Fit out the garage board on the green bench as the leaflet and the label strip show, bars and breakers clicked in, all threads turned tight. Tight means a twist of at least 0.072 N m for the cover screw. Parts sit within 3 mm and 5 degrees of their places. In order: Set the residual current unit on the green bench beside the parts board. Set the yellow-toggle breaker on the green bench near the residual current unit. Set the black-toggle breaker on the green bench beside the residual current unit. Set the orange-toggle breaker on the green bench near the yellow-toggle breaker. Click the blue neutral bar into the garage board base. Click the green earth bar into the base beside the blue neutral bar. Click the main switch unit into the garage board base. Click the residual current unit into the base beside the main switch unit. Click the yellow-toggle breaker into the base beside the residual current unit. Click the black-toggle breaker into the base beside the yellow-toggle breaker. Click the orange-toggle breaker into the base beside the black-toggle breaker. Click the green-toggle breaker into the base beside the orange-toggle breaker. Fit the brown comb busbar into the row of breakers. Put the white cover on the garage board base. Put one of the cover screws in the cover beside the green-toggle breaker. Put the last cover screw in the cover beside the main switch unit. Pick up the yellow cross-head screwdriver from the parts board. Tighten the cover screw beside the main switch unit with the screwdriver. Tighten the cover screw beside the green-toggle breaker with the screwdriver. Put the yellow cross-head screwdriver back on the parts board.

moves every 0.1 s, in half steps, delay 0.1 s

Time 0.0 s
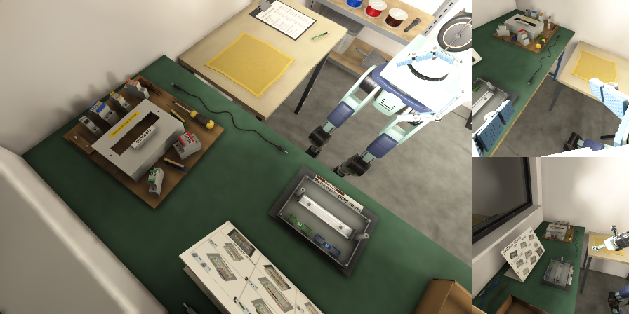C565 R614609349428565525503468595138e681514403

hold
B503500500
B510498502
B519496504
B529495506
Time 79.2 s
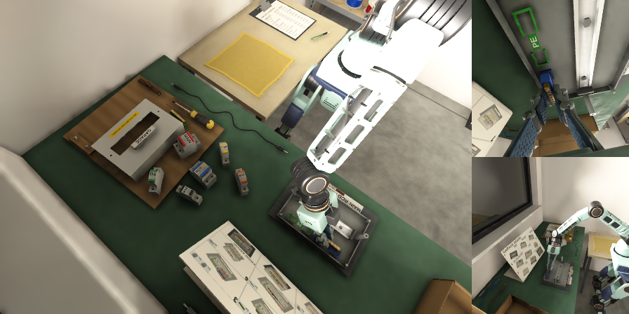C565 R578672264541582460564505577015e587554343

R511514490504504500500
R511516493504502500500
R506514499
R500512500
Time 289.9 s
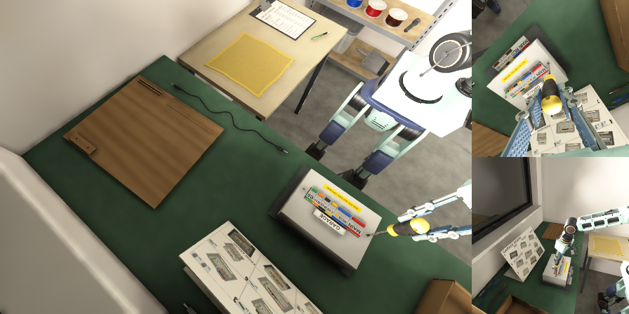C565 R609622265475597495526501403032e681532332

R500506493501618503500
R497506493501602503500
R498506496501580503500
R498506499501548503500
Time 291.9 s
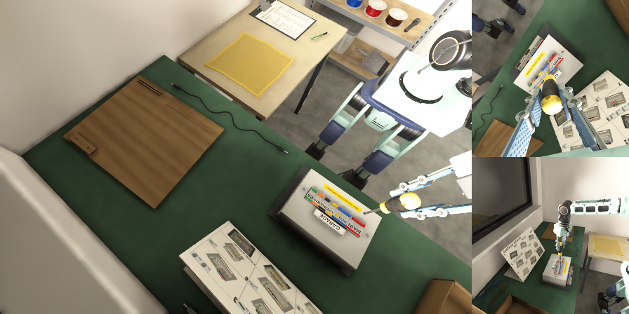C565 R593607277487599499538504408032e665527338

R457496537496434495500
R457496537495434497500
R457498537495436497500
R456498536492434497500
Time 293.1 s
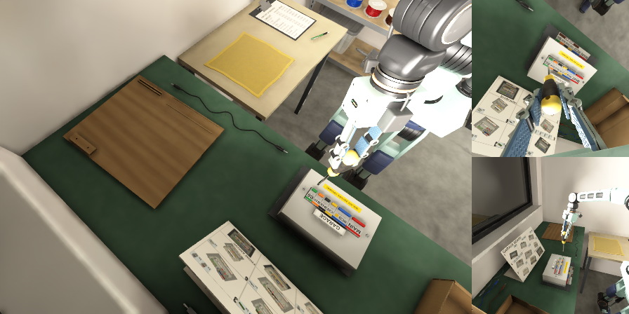C565 R565607301506597475597500524032e641525351

R494550506499490502500
R500544500
R500530500
R500514500
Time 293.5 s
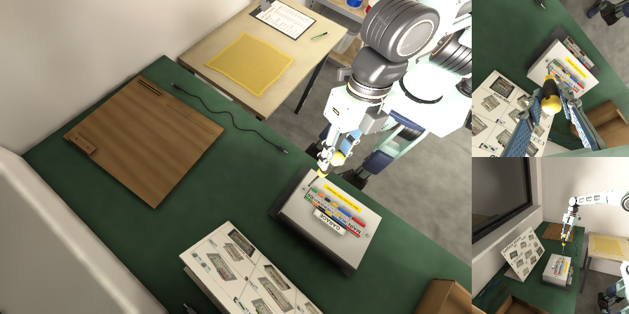C565 R564616302507596475595502532032e639527350

hold
hold
hold
R494508501
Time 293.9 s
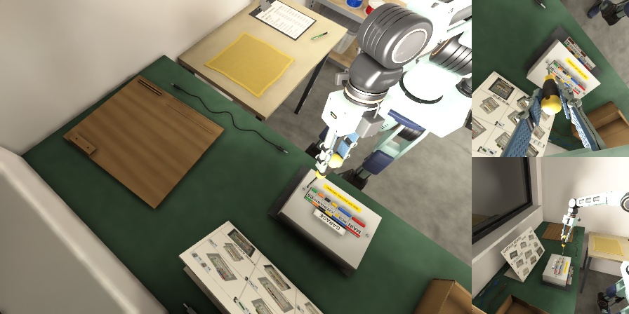C565 R564617302507596475595502532032e638527350

R492516502500498500500
R493516500
R498508499
R501506498
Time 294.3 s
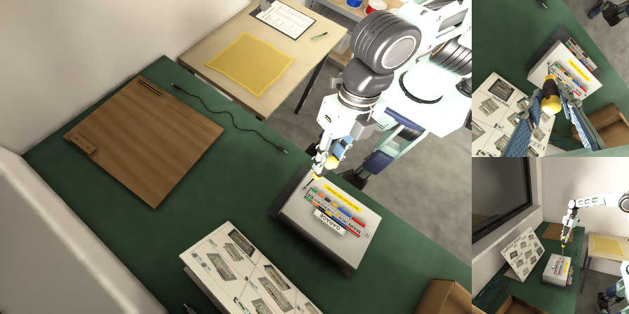C565 R562620302507596475594502533032e637528349

R502506497500502500500
R501508498500512500500
R502508501500524500500
R503508499500540500500
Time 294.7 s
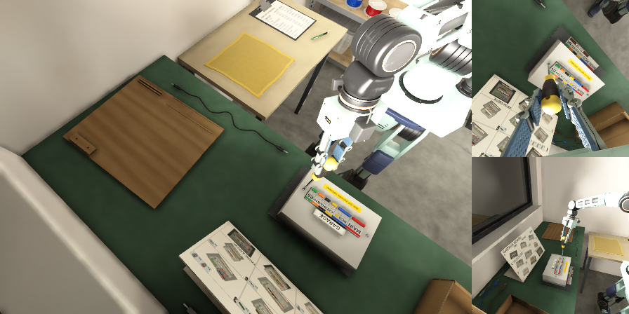C565 R563621302504597474597502525032e638527349

R504510498501558498500
R506510499501582498500
R508510498500602500500e559486493
R508510498500612500500e563494479
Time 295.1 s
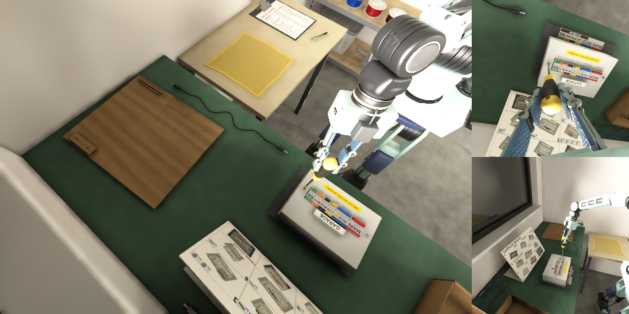C565 R564621302493597475597502477032e644525350

R506510494503612499500
R503510495501614498500
R503510495501614498500
R502510494500614500500e542548413
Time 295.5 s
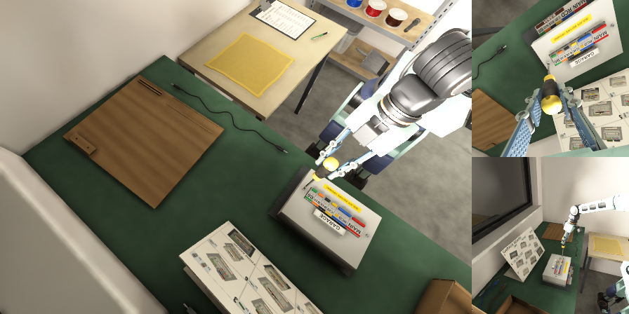C565 R565620300476597491539501408032e659527340

R502510494503614499500
R500510493504614500500
R498510492503614502500
R496508495502614501500
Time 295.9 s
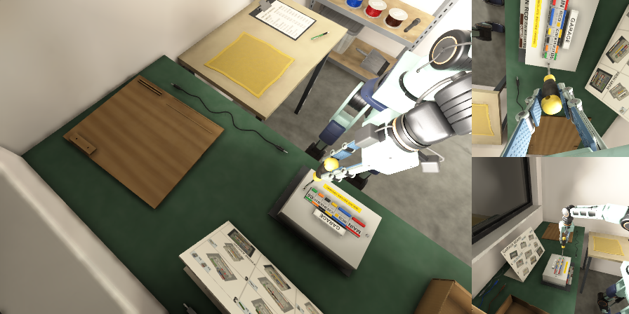C565 R565621298478597512458501409032e662541321

R495506497502614501500
R493506496502614501500e444576450
R495506497503614502500e434572462
R494506498502614501500
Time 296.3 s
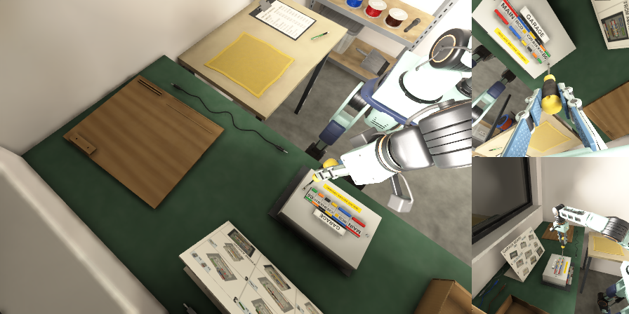C565 R564621297492597524408502462032e654552312

R493506500502608501500
R494504501503592499500
R496504502503570499500
R499498502
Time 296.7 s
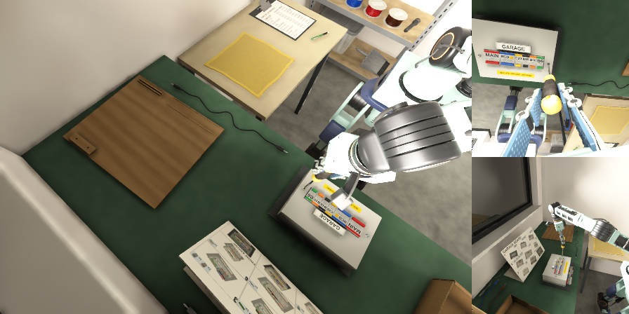C565 R563621297511597523407502538032e637562312

R502492501500500500500
R504488500500470500500e518496495
R504486500500446500500
R507488500502422501500
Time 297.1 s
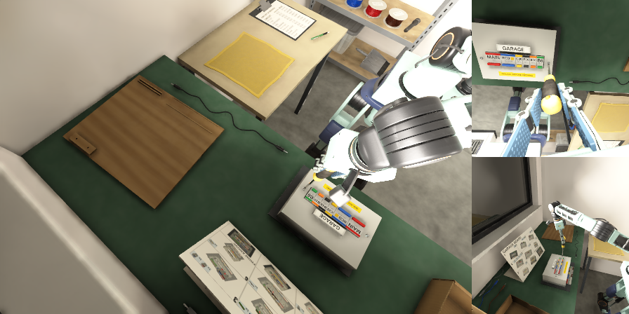C565 R563620297509597524404502527032e638562311

R509490501502402501500
R508494503500394500500
R507496504500390500500e574444519
R506498506500392500500e566440530
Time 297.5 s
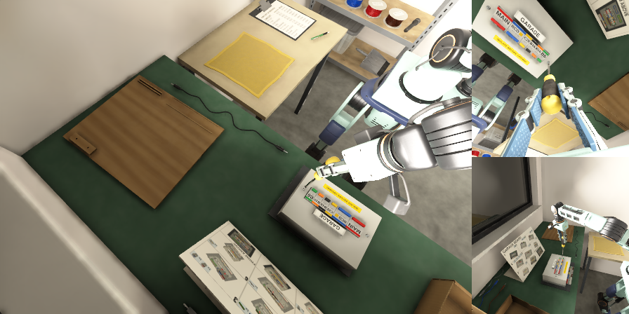C565 R565618298490597524410502455032e652554312

R506498506500392500500e553434548
R505498508501392498500e536428563
R502498508501392498500e516428575
R500500507500392500500
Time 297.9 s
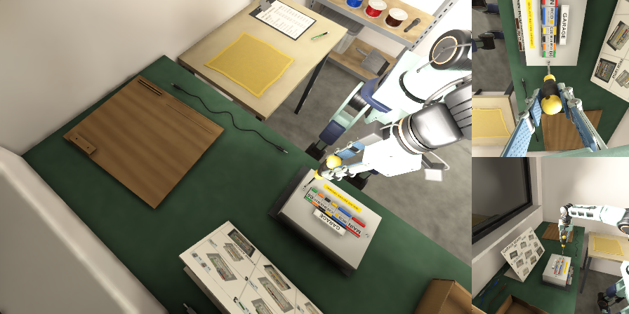C565 R566618299476597509471502404032e663539322

R500500507498392499500
R497498508498392499500
R496498507500392500500e458466570
R494498506500390500500e455480552
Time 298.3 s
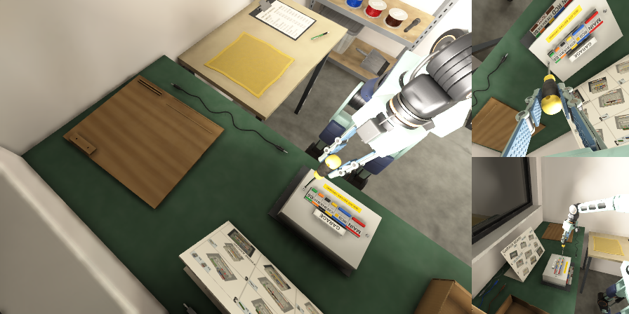C565 R565618301478597486558502419032e657524344

R493500503500392500500
R492500502500392500500
R492498502500390500500
R493498500498392499500
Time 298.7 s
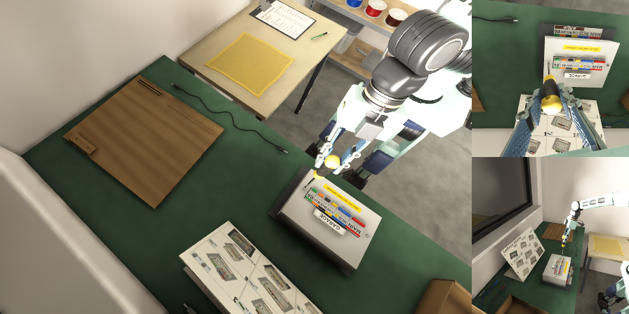C565 R564618302492597476597502476032e649524349

R492500497498392499500e438528486
R493502496497390501500e436536481
R494502494499392502500
R493500496499392502500
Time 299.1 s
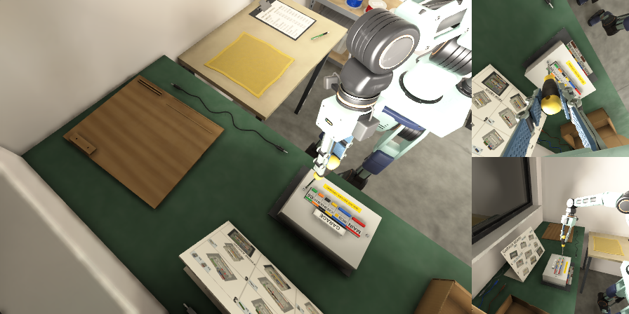C565 R562618301513597477584501554032e635529347

R494498494500396500500
R497500493498412499500
R500500496498434499500
R501500498497464501500
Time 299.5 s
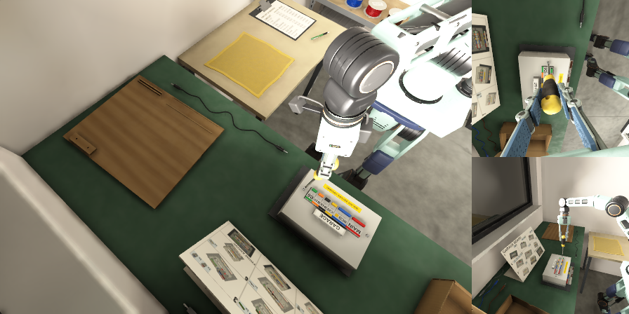C565 R561618300525596491528501596032e623538344

hold
hold
R500498500500500500500
hold
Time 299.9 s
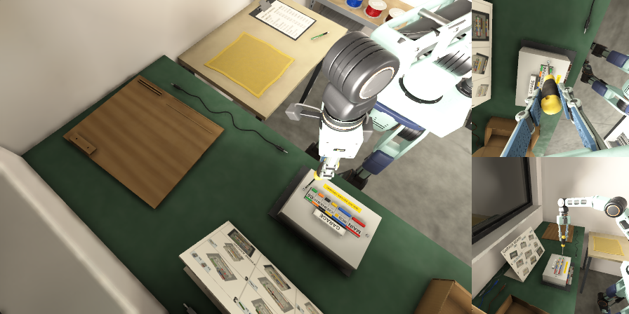C565 R561618300525597493519502598032e622539343

R500500500
R497506501
R494510501502500501500
R497510501
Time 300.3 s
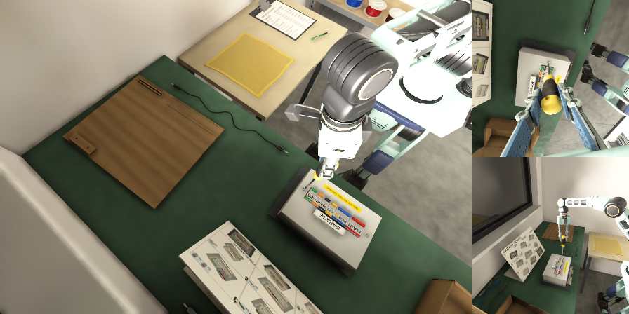C565 R561618300525597493519502598032e622540343

R500506500
R503506499
R503506499500502500500
R503508499500512500500
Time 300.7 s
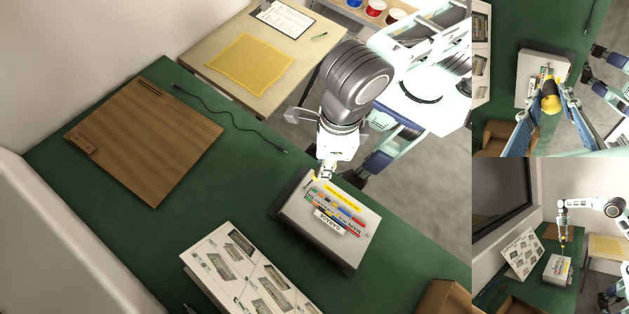C565 R561620300525597494519501598032e622540343

R501508503500526500500e511494498
R501506503500542500500e518486502
R502506504500560500500
R503506502502584501500
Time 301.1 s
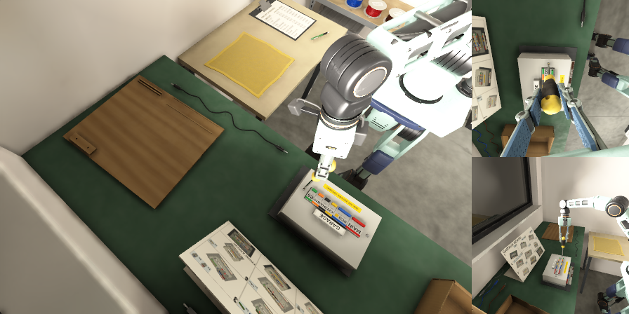C565 R561621300522597486548502588032e625536344

R505508503502606501500
R505508503503616499500e565460510
R506508502500616500500e569464506
R507508500503616499500
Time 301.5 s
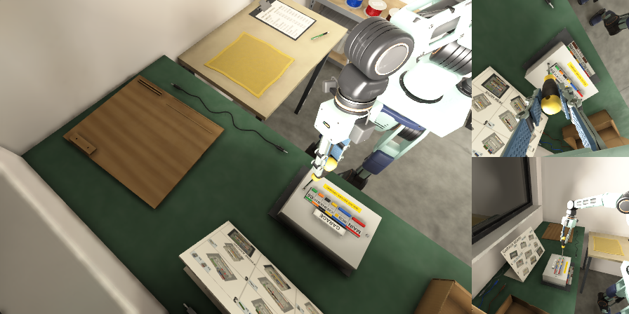C565 R563621302505597474597502525032e639528347

R507508500503618499500
R506508499502618501500
R507508497500618500500e562498473
R505508496503618499500
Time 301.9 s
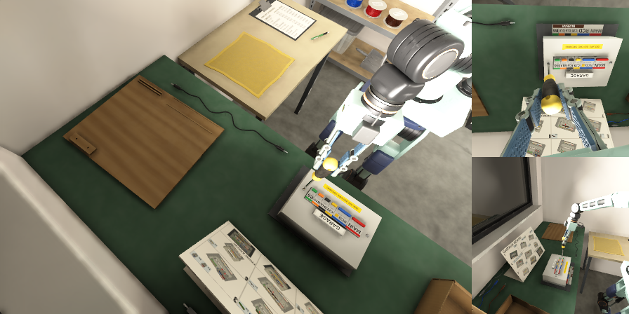C565 R564621301485597478587502450032e649524348

R504508493503618499500
R502508494502618501500e548544417
R502508494502616501500e538562403
R500508493503618502500
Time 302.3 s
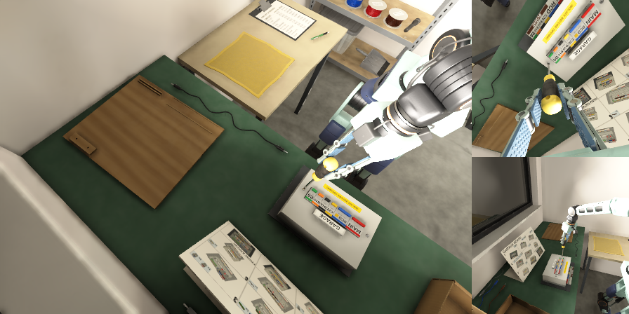C565 R565621300475597499507501400032e663532330

R498506492503620502500
R495506492503620502500
R494506494503618502500
R493506496503618502500e443582447
